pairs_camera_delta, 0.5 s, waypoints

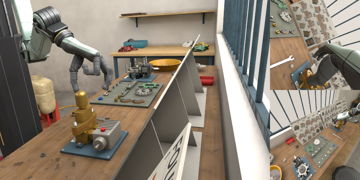R -148 -13 720, 8 99 -7, 100 -8 3, 78, tips 19 9 148, 31 107 150, 8 105 150, -13 49 80. Base. Camera 363, -7 -95 -32

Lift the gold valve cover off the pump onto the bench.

position x=-12 y=+2 z=-90 rotation rx=+20.1 ry=-14.0 rz=-0.9 grip=-32 thumb thumb_x=+0 thumb_y=+15 thumb_z=+0 index index_x=+0 index_y=-18 index_z=+0 middle middle_x=+0 middle_y=-17 middle_z=+0 ring ring_x=+0 ring_y=+0 ring_z=+0 | base forward=+0 left=+0 turn_left=+0.0
